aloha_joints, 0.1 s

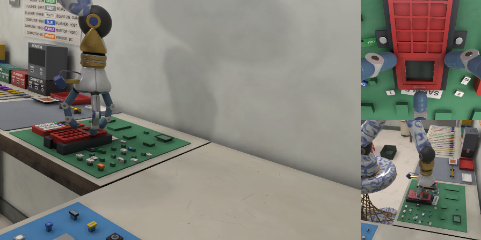R joints -19 35 -51 114 36 47 -108, 445 -154 895, 0 -2 -100, 57 82 -1, 60, tips 0 -39 142, 34 19 143, -32 17 143. Torso joints 520. Base. Camera -83 -678 1122, 86 45 -24, 49 -86 13
[-0.332, 0.614, -0.883, 1.998, 0.631, 0.821, -1.878, 0.42, 0.000, -0.039, 0.142, 0.034, 0.019, 0.143, -0.032, 0.017, 0.143, 0.520, 0.000, 0.000, 0.000]

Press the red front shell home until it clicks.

[-0.338, 0.603, -0.891, 2.003, 0.621, 0.826, -1.874, 0.37, 0.000, -0.032, 0.136, 0.028, 0.015, 0.132, -0.028, 0.015, 0.133, 0.520, 0.000, 0.000, 0.000]
